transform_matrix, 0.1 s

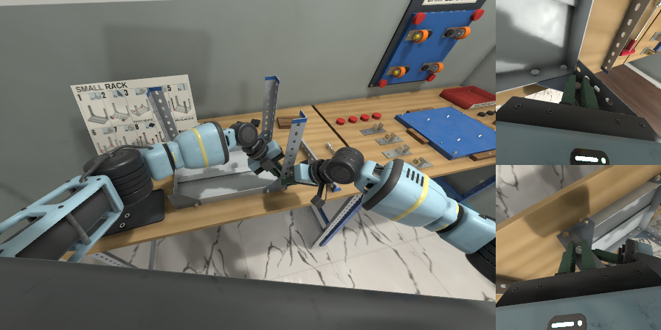R 513 -96 76, 30 52 -80, -26 85 46, 12. L 544 -80 78, -5 -65 -75, 24 -74 63, 12. Base. Head 5 49. Camera 142 6 576, 66 5 -75, 8 -100 0
right matrix: -0.920 -0.256 0.297 0.513 -0.068 0.851 0.521 -0.096 -0.386 0.459 -0.800 0.076; gripper: 0.012
left matrix: 0.970 0.238 -0.053 0.544 0.146 -0.742 -0.654 -0.080 -0.195 0.627 -0.755 0.078; gripper: 0.012
base: 0.000 0.000 0.000
head: 0.081 0.850

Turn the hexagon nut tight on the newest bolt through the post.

right matrix: -0.945 -0.210 0.250 0.512 0.019 0.729 0.685 -0.096 -0.326 0.652 -0.685 0.076; gripper: 0.000
left matrix: 0.970 0.237 -0.055 0.544 0.144 -0.743 -0.654 -0.080 -0.196 0.626 -0.755 0.080; gripper: 0.000
head: 0.082 0.850
